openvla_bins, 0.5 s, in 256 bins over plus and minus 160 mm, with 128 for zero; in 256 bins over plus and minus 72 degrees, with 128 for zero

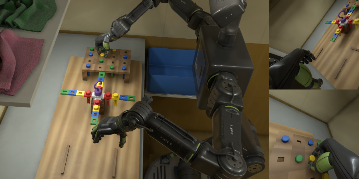R -169 -187 1756, -6 73 68, -85 -39 34, 11, tips 15 27 124, 15 63 126, 7 43 74, -10 40 66, -21 39 59. L -82 176 1180, -6 75 66, 89 35 -31, 66, tips 15 -6 124, 21 -87 125, 4 -87 125, -13 -87 121, -27 -87 110. Base. Camera 1161, 6 -74 -67

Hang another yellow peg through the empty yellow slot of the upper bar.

128 125 126 128 128 128 0 129 136 125 129 118 125 129 128 126 128 128 126 129 129 126 128 128 128 128 128 128 175 128 128 128 128 128 128 128 128 128 128 128 128 128 128 128 128 128 128
